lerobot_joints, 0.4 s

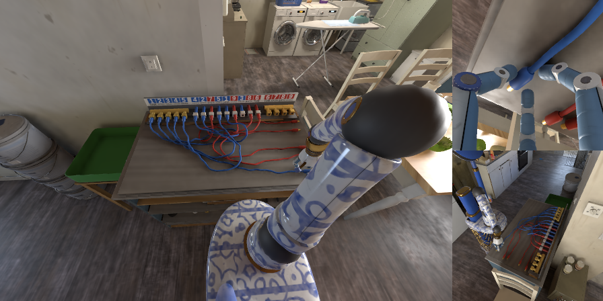R joints 45 15 11 128 -25 33 -20, 342 -252 33, 0 -22 -98, 100 10 -2, 32, tips 0 -23 147, 20 12 145, -21 12 147. Torso joints 495. Base. Head -4 53. Camera 14 147 651, 60 -4 -80, -7 -100 0
{"j1.pos": 44.9, "j2.pos": 14.6, "j3.pos": 10.9, "j4.pos": 128.1, "j5.pos": -24.8, "j6.pos": 32.9, "j7.pos": -19.8, "grip.pos": 22, "thumb_x.pos": 0.0, "thumb_y.pos": -23.2, "thumb_z.pos": 146.6, "index_x.pos": 20.4, "index_y.pos": 12.1, "index_z.pos": 145.4, "middle_x.pos": -21.2, "middle_y.pos": 12.1, "middle_z.pos": 146.7, "t1.pos": 494.8, "forward.pos": 0.0, "left.pos": 0.0, "turn_left.pos": 0.0, "pan.pos": -4.0, "tilt.pos": 53.0}

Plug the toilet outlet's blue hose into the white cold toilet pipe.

{"j1.pos": 44.3, "j2.pos": 15.6, "j3.pos": 10.2, "j4.pos": 128.2, "j5.pos": -26.3, "j6.pos": 32.1, "j7.pos": -18.5, "grip.pos": 15, "thumb_x.pos": 0.0, "thumb_y.pos": -19.5, "thumb_z.pos": 146.7, "index_x.pos": 18.3, "index_y.pos": 11.0, "index_z.pos": 146.3, "middle_x.pos": -13.9, "middle_y.pos": 7.8, "middle_z.pos": 146.8, "t1.pos": 494.3, "forward.pos": 0.1, "left.pos": 0.0, "turn_left.pos": 0.0, "pan.pos": -4.0, "tilt.pos": 53.0}
